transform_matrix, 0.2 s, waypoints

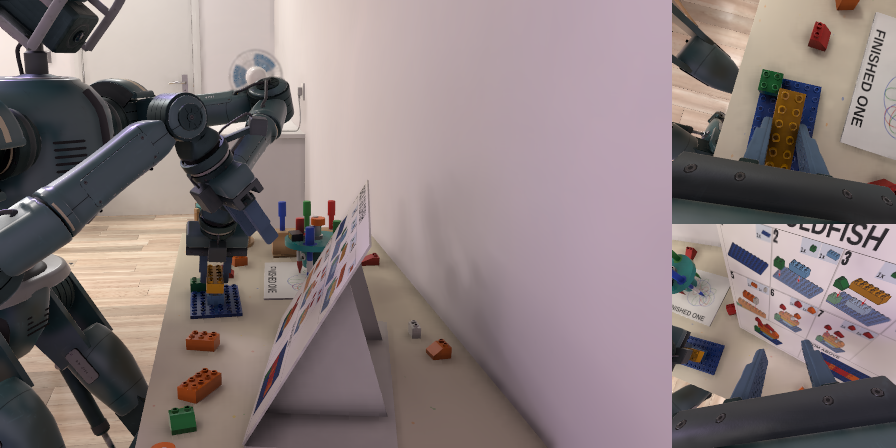R 484 -130 223, 36 46 -81, 79 -61 0, 44. L 297 119 56, -25 38 -89, 89 44 -6, 31. Base. Camera 831 -1032 473, -24 94 -24, 97 25 2
right matrix: 0.500 0.790 0.355 0.484 0.643 -0.613 0.458 -0.130 0.580 0.000 -0.815 0.223; gripper: 0.044
left matrix: -0.372 0.895 -0.248 0.297 0.813 0.443 0.379 0.119 0.449 -0.061 -0.892 0.056; gripper: 0.031
base: 0.000 0.000 0.000

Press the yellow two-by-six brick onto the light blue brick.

right matrix: 0.499 0.790 0.356 0.484 0.643 -0.613 0.459 -0.130 0.580 0.000 -0.814 0.224
left matrix: -0.363 0.893 -0.264 0.297 0.811 0.443 0.382 0.119 0.458 -0.076 -0.886 0.049; gripper: 0.000
